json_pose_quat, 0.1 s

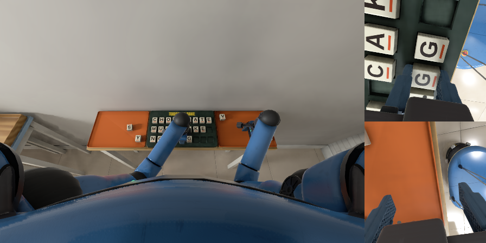R 380 -359 85, 0 0 -100, -100 0 0, 94. L 397 0 37, -1 0 -100, -100 0 1, 37. Base. Head 0 62. Camera 95 0 821, 47 0 -88, 0 -100 0
{"right": {"position": [0.380, -0.359, 0.085], "rotation": [0.002, -0.708, 0.706, 0.001], "gripper": 0.094}, "left": {"position": [0.397, 0.000, 0.037], "rotation": [0.002, 0.707, -0.707, -0.002], "gripper": 0.037}, "base": [0.000, 0.000, 0.000], "head": [-0.001, 1.082]}

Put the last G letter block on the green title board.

{"left": {"position": [0.397, 0.000, 0.035], "rotation": [-0.001, 0.710, -0.704, 0.001], "gripper": 0.050}}
